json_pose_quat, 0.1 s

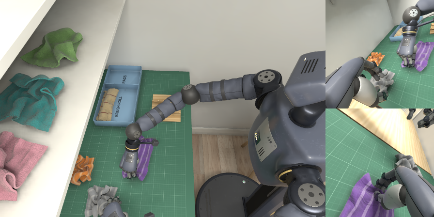R 616 -4 795, 0 -3 -100, 19 98 -3, 1, tips 16 42 122, 24 58 125, 6 58 124, -10 43 56, -22 42 51. L 628 202 929, -1 -35 -94, -69 68 -25, 29, tips 15 -25 124, 23 -69 125, 7 -69 125, -10 -40 66, -22 -39 59. Base. Camera 463 447 1840, 3 -63 -78, -100 -4 0
{"right": {"position": [0.616, -0.004, 0.795], "rotation": [0.000, -0.094, -0.995, 0.015], "gripper": 0.001, "thumb": [0.016, 0.042, 0.122], "index": [0.024, 0.058, 0.125], "middle": [0.006, 0.058, 0.124], "ring": [-0.010, 0.043, 0.056], "little": [-0.022, 0.042, 0.051]}, "left": {"position": [0.628, 0.202, 0.929], "rotation": [0.073, 0.362, -0.915, 0.164], "gripper": 0.029, "thumb": [0.015, -0.025, 0.124], "index": [0.023, -0.069, 0.125], "middle": [0.007, -0.069, 0.125], "ring": [-0.010, -0.040, 0.066], "little": [-0.022, -0.039, 0.059]}, "base": [0.000, 0.000, 0.000]}

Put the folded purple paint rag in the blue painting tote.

{"right": {"position": [0.616, -0.006, 0.792], "rotation": [0.002, -0.095, -0.995, 0.017], "gripper": 0.000, "thumb": [0.016, 0.048, 0.120], "index": [0.023, 0.054, 0.124], "middle": [0.006, 0.053, 0.122], "little": [-0.021, 0.041, 0.051]}, "left": {"gripper": 0.030, "middle": [0.007, -0.070, 0.125], "ring": [-0.010, -0.040, 0.067], "little": [-0.021, -0.040, 0.059]}}
